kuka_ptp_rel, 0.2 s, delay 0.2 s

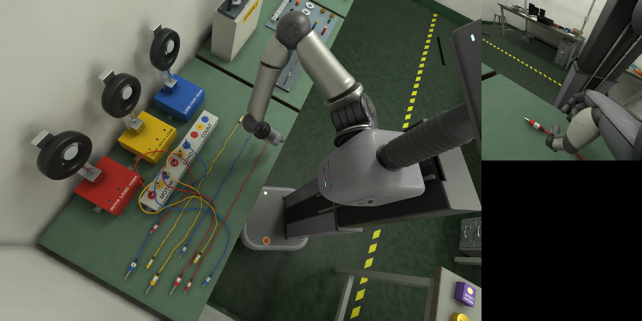R joints 122 39 11 127 -57 -56 -102, 207 -240 65, -15 -42 -89, -89 45 -6, 14, tips 14 21 91, 14 58 91, 5 37 62, -8 34 56. Torso joints 815. Base. Camera 474 205 891, -15 -36 -92, -99 -2 17

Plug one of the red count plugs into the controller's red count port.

PTP_REL {A1 -0.85, A2 -0.28, A3 0.26, A4 -0.78, A5 0.26, A6 -0.30, A7 -0.34}
GRIP(13.7)
